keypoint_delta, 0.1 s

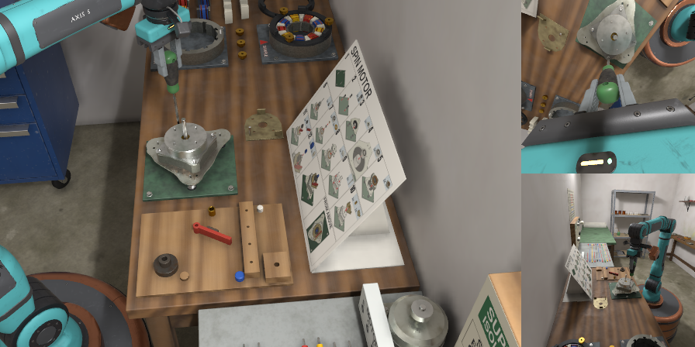R -207 758 1044, 0 100 0, -66 0 -75, 31. Camera 1801, -1 73 69, 100 1 0

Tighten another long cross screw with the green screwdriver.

R501501499507500474494501529
